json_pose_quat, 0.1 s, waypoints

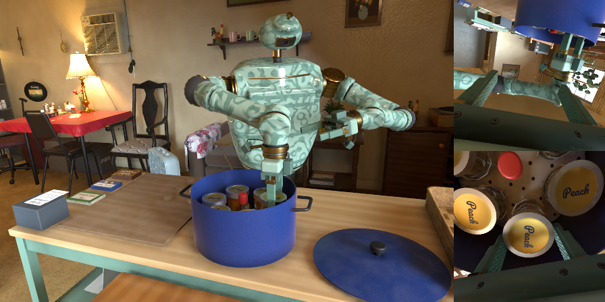R 605 -192 912, 0 -1 -100, -84 54 0, 70. L 462 -17 1045, 9 -98 -17, 100 9 1, 96. Base. Camera 1352 -452 1282, -94 17 -28, 19 98 -5
{"right": {"position": [0.605, -0.192, 0.912], "rotation": [0.003, 0.480, -0.877, 0.003], "gripper": 0.070}, "left": {"position": [0.462, -0.017, 1.045], "rotation": [0.478, 0.518, 0.561, -0.434], "gripper": 0.096}, "base": [0.000, 0.000, 0.000]}

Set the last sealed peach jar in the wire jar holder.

{"right": {"position": [0.605, -0.193, 0.887], "rotation": [0.003, 0.481, -0.877, 0.003], "gripper": 0.058}, "left": {"position": [0.461, -0.018, 1.045], "rotation": [0.479, 0.518, 0.561, -0.433]}}
